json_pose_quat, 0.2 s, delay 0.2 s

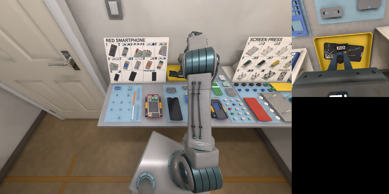R 658 189 58, -1 0 -100, -44 90 0, 19. Base. Head 26 55. Camera -11 182 553, 52 25 -82, 44 -90 0
{"arm": {"position": [0.658, 0.189, 0.058], "rotation": [0.004, 0.223, -0.975, 0.000], "gripper": 0.019}, "base": [0.000, 0.000, 0.000], "head": [0.452, 0.959]}

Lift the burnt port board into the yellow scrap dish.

{"arm": {"position": [0.663, 0.190, 0.049], "rotation": [0.001, 0.223, -0.975, 0.000], "gripper": 0.000}}
